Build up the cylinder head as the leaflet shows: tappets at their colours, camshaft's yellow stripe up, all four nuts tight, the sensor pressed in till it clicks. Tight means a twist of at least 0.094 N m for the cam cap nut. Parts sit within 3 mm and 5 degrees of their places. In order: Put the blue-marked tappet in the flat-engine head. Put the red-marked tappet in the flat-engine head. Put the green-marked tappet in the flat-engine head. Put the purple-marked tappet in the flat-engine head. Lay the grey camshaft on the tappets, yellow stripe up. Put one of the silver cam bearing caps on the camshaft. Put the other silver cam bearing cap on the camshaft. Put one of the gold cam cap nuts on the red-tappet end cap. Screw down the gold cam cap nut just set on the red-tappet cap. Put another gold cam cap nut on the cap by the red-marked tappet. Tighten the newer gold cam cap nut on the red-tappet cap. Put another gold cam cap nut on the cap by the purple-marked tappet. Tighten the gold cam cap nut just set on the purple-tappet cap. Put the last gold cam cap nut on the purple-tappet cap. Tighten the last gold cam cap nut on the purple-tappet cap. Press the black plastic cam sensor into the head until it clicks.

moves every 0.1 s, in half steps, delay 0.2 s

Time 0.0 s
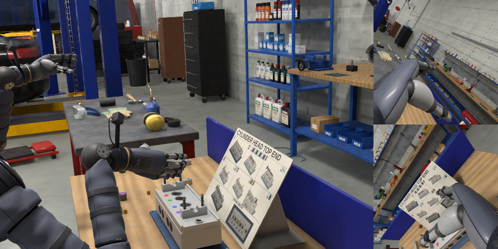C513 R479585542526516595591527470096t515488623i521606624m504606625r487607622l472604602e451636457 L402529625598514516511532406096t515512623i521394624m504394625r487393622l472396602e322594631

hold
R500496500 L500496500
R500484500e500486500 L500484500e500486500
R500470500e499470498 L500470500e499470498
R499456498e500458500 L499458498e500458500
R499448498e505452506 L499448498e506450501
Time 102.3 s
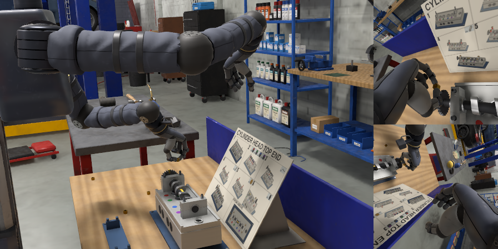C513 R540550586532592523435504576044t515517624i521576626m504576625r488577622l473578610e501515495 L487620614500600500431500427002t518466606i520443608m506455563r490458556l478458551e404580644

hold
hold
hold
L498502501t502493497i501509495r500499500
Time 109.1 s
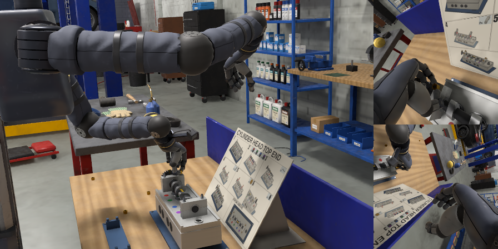C513 R540550587532592523435504576044t515517624i521576626m504576625r488577622l473578610e501515495 L487627613500600500455500411004t518469607i519443608m506457574r490460566l478461559e407583634

L502500499498604501500t501493497i501504496m500500497r500499498l501500498
L502500499498604501500t501490495i502507494r500500497e475444598
L502500499497604500500i502508495m500500497l501500497
L502500499497604500500t500491496i501510495m500500497r500500497
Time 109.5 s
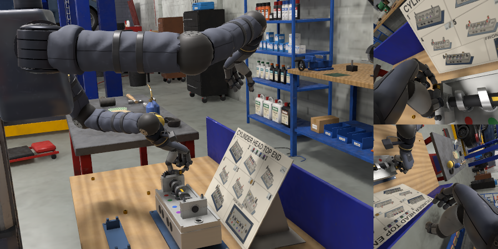C513 R540550587532592523435504576044t515517624i521576626m504576625r488577622l473578610e501515495 L488627613499600501407500464002t518467606i519443608m506456572r490459564l479461558e401574655

L502500496497604500500m500500497r500500497l501500498
L500500497498596501500t501492496m500500497l500500498
L500500497498584501500m500500497r500500497l500500498e546426543
L499500498497576500500
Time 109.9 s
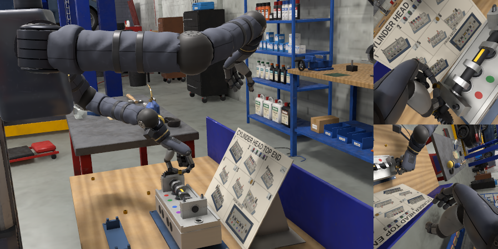C513 R540550587532592523435504576044t515517624i521576626m504576625r488577622l473578610e501515494 L488627613499600501404499529002t517466606i518443608m507456569r490460561l479461556e404559669

L499500498499572498500m500500497r500499497l500499498
L500500500500568500500
L500500500501570502500
L499500498498578501500m500499498r500499498l500499498
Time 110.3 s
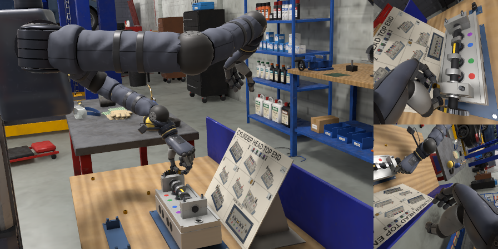C513 R540551586532592523435504576044t515517624i521576626m504576625r488577622l473578610e501515494 L488627612500600500434500575001t518466606i518443608m507456565r490459558l479460553e415548673

L499500498498586501500
L499500498498594501500
L498500497500600500500r499498499
L496500498500604500500
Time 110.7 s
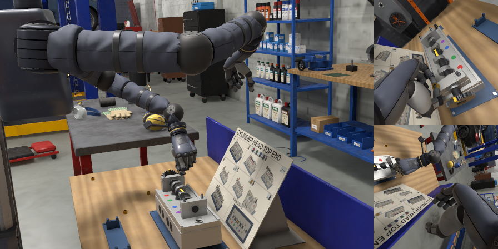C513 R540550586532592523435504576044t515517624i521576626m504576625r488577622l473578610e501515494 L488628612500600500496500600002t518466606i518442608m507455563r490458556l478459551e425550666

L497500500500596500500t500495497i501507496r500499500
L497500500501562502500t500498499i500502499r500501500
L498500501501528502500t500501500i500499500
L498500501500510500500t500503501i500498500r500501500
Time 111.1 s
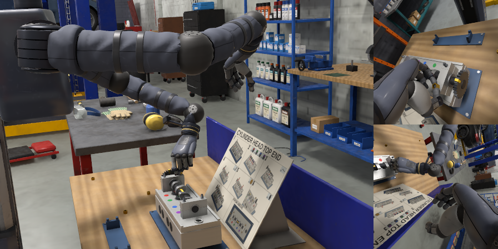C513 R540551586532592523435504576044t515517624i521576626m504576625r488577622l473578610e501515495 L488628611500600500557500582002t518466606i518442608m507455563r490457556l478459551e438550654

Lt500504500i499497500
Lt500504501i499497500
Lt500501500i500498500
Li500497500m500501503r500501502l500501501
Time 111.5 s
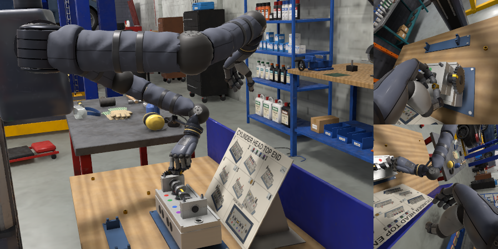C513 R540550587532592523435504576044t515517624i521576626m504576625r488577622l473578610e501515495 L488628612500600500560500580008t518470607i518439609m507455563r490458556l478459551e439550653

Li500498499m500500506r500501506l501503503
L500498500500472500500i500499499m500502507r500501505l501502505e485496522
L500500500500432500500t500499500m500500506
L501500504500404500500m500500505r500500502
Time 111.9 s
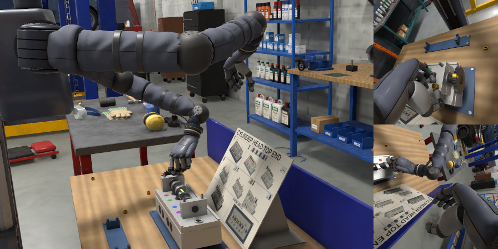C513 R540550586532592523435504576044t515517624i521576626m504576625r488577622l473578610e501515495 L488628611500600500558500581008t518470607i518436608m507456567r490460560l478461553e437549655

L499500506499396498500r500500502l500499503e422502566
L500498503499400498500m500500502r500500502
L500498500499408498500r500500502l500500503
L500500500500414500500m500500501r500500502
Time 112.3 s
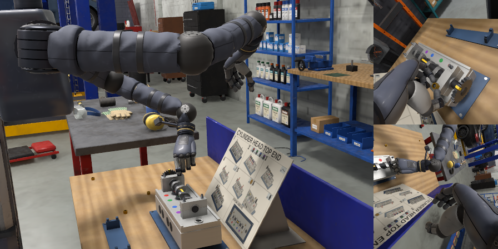C513 R540550587532592523435504576044t515517624i521576626m504576625r488577622l473578610e501516495 L488628612500600501495499600007t518469607i518437608m507456573r490460563l479461557e423550667

L500500500500420500500r500500502e450504524
L499498498499422498500r500500502e438536505
L498498501499422498500e434556491
L498500504500422497500
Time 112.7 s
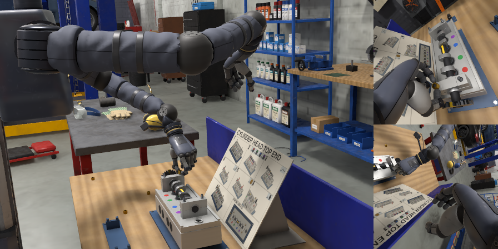C513 R540550586532592523435504576044t515517624i521576626m504576625r488577622l473578610e501515495 L488628612499600500432499574007t518469607i518437608m507457574r490460565l478461559e412552672

L498500501502418499500
L500500500500406500500
L501500502502398499500
L498500501502394499500
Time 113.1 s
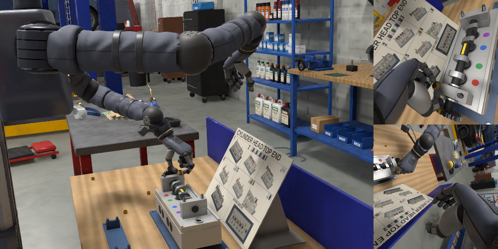C513 R540550587532592523435504576044t515517624i521576626m504576625r488577622l473578610e501515495 L488627613499600500405499530007t518469607i518437608m507457574r490460566l478461559e401565666

L496500501503394500500
L496502501501394502500e516560401
L497502500501396502500
L498500497501396502500
